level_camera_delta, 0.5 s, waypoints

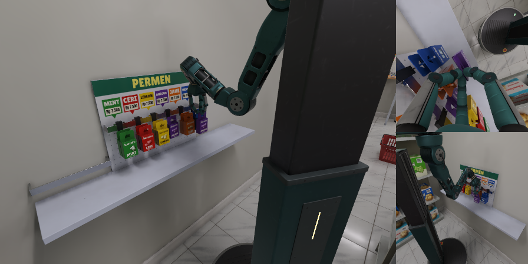R 4 269 923, 10 99 11, -24 13 -96, 1, tips 0 -8 153, 10 6 154, -7 4 153. Base. Camera 508, -1 38 92, 100 3 0

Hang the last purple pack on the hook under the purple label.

R402506441499503500499t500504498i493495496m507496497 B499500500
